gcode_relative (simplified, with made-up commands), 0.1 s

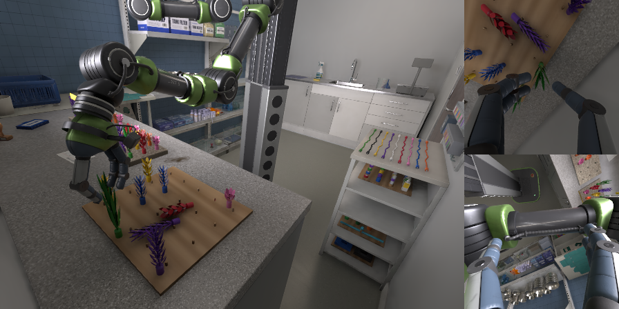R 258 -221 1550, 0 0 -100, 100 0 0, 126, tips 0 -75 146, 12 74 147, -12 74 147. L 625 596 1053, 0 0 -100, 61 80 0, 33, tips 0 26 145, 12 -24 147, -12 -25 146. Base. Camera 558 1020 1324, -40 -80 -45, -91 41 6

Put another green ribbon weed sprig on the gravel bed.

T2 G91 G1 X0.5 Y0.6 Z-6.2 A0.0 B0.0 C0.0 S22.8
T2 M100 (thumb) 0.0 -1.0 0.0
T2 M100 (index) 0.0 1.0 0.0
T2 M100 (middle) 0.0 6.0 0.0
